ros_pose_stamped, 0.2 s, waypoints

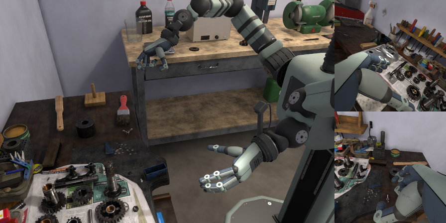R 567 -190 260, 19 62 -76, 92 -39 -9, 30, tips 13 9 91, 13 68 92, 5 37 63, -9 34 56. L 506 193 205, 81 -48 -33, -48 -87 10, 81, tips 13 10 103, 18 -89 104, 3 -89 105, -11 -90 102. Camera 683 572 630, -18 -80 -57, -98 22 -1
right_pose: {position: {x: 0.5675, y: -0.1901, z: 0.2601}, orientation: {x: -0.792, y: -0.504, z: -0.260, w: 0.224}}
right_gripper: {position: 0.0305}
right_thumb: {thumb_x: 0.0131, thumb_y: 0.0092, thumb_z: 0.0914}
right_index: {index_x: 0.0130, index_y: 0.0681, index_z: 0.0917}
right_middle: {middle_x: 0.0050, middle_y: 0.0365, middle_z: 0.0628}
right_ring: {ring_x: -0.0086, ring_y: 0.0336, ring_z: 0.0558}
left_pose: {position: {x: 0.5062, y: 0.1928, z: 0.2046}, orientation: {x: 0.798, y: -0.173, z: 0.547, w: 0.184}}
left_gripper: {position: 0.0806}
left_thumb: {thumb_x: 0.0126, thumb_y: 0.0103, thumb_z: 0.1033}
left_index: {index_x: 0.0178, index_y: -0.0890, index_z: 0.1043}
left_middle: {middle_x: 0.0034, middle_y: -0.0895, middle_z: 0.1053}
left_ring: {ring_x: -0.0106, ring_y: -0.0901, ring_z: 0.1021}

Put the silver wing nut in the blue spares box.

right_pose: {position: {x: 0.5754, y: -0.1920, z: 0.2427}, orientation: {x: -0.761, y: -0.569, z: -0.222, w: 0.217}}
right_gripper: {position: 0.0250}
right_thumb: {thumb_x: 0.0132, thumb_y: 0.0126, thumb_z: 0.0908}
right_index: {index_x: 0.0130, index_y: 0.0641, index_z: 0.0917}
right_middle: {middle_x: 0.0050, middle_y: 0.0365, middle_z: 0.0629}
right_ring: {ring_x: -0.0079, ring_y: 0.0338, ring_z: 0.0558}
left_pose: {position: {x: 0.5058, y: 0.1929, z: 0.2041}, orientation: {x: 0.798, y: -0.173, z: 0.548, w: 0.184}}
